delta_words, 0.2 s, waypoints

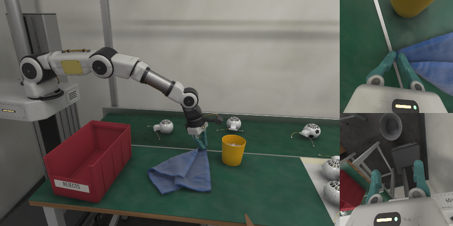R -679 309 569, 0 100 0, -97 0 24, 72. L 125 461 755, 30 95 -6, -60 14 -79, 2. Camera 490, 0 40 92, 100 0 0

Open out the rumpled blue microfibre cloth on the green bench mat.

R tipaway 0 L right 0 open 33
